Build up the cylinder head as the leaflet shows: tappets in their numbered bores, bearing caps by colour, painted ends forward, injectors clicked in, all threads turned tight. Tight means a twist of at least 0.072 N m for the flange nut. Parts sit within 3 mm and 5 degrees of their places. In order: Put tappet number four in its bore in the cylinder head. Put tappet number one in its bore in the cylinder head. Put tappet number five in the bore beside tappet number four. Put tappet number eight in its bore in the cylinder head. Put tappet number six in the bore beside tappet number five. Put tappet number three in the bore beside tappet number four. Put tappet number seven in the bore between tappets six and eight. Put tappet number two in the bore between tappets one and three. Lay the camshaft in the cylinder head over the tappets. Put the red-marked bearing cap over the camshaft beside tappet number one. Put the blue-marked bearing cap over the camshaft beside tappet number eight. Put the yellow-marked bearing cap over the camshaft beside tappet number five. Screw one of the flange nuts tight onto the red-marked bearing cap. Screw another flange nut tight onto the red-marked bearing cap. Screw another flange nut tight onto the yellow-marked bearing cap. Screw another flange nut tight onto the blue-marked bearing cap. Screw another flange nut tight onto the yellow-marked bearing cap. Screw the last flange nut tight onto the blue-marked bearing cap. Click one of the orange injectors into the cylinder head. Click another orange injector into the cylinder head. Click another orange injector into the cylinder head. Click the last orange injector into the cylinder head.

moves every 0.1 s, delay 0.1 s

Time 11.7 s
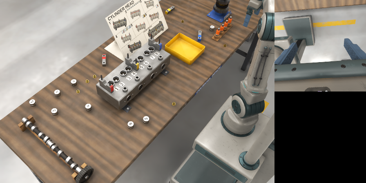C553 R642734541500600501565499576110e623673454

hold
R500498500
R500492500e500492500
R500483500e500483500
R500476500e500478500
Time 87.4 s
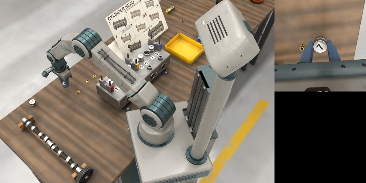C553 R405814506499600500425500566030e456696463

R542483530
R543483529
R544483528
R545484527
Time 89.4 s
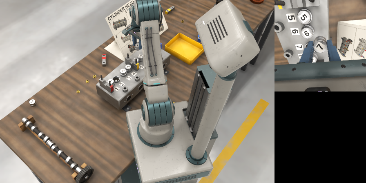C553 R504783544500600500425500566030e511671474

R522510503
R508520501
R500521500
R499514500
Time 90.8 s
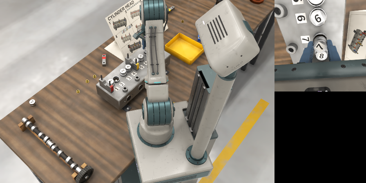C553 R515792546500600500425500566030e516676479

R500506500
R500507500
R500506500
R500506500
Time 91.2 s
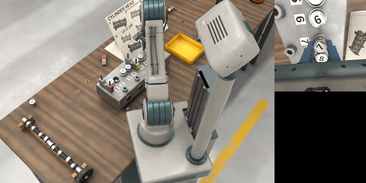C553 R515794545500600500425500566030e516677480

R500505500
hold
R500500500
hold
hold
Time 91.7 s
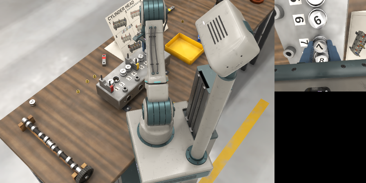C553 R515795545500600500425500566030e516677480

hold
hold
hold
R501500500500500500512
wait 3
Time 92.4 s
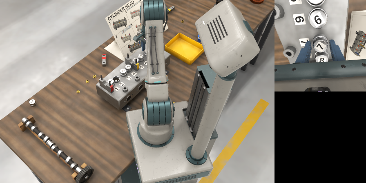C553 R515795546500600500425500566042e516677480

R499496500
R500489500
R496483500
R488481499
R474485498
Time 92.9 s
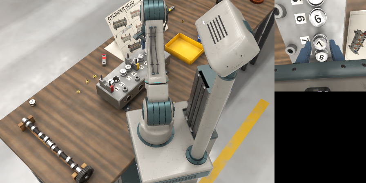C553 R514790545500600500425500566042e515674477

R459492498
R448499496
R444503495
R444505495500500500503
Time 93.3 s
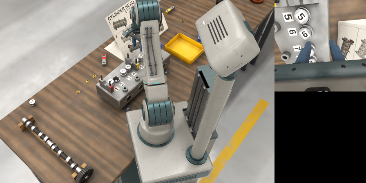C553 R499787545500600500425500566042e509674476

R445505494
R444505493
R445506491
R445506490
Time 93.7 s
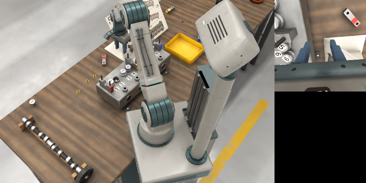C553 R472790542500600500425500566045e494678476

R446507489
R446507487
R446507485
R447507483
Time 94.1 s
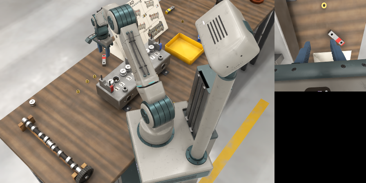C553 R452792538500600500425500566045e485682475

R448508481
R449508480
R449508478
R450508476
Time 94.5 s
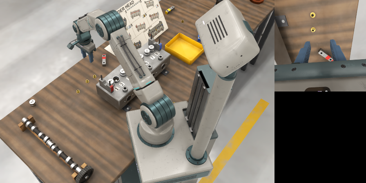C553 R430796531500600500425500566045e473687472

R451508473
R453508471
R454508470
R455509469e473516482
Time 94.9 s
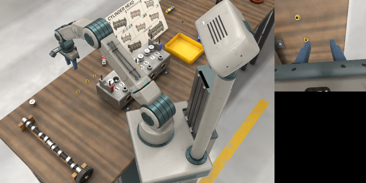C553 R409799520500600500425500566045e462693467

R455509468
R456509466
R458509465
R458509464
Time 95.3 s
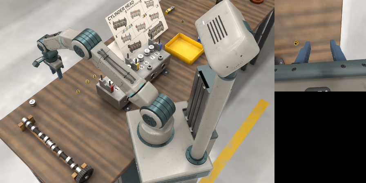C553 R390803506500600500425500566045e451701460

R459509463
R460510463
R461510463
R464511466
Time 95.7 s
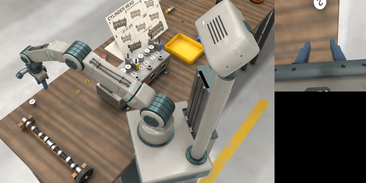C553 R372807491500600500425500566045e441710452

R470510472
R480510481
R491509492
R498508498
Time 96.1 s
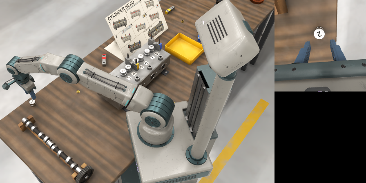C553 R359811479500600500424500566045e435722446

hold
hold
hold
R500506499
